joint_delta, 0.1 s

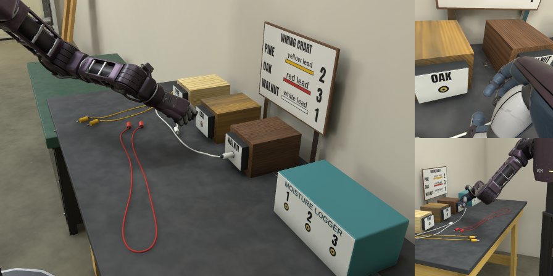R joints 43 11 112 106 -1 -71 -19, 219 -590 93, 53 -10 -84, -18 -98 0, 13, tips 14 21 91, 14 58 92, 5 36 63, -8 34 56, -18 33 50. Torso joints 775. Base. Camera -826 -738 586, 88 6 -46, 8 -100 2

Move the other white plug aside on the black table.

R466471463480540453441501t500500500i500500500m500500500r500500500l500500500
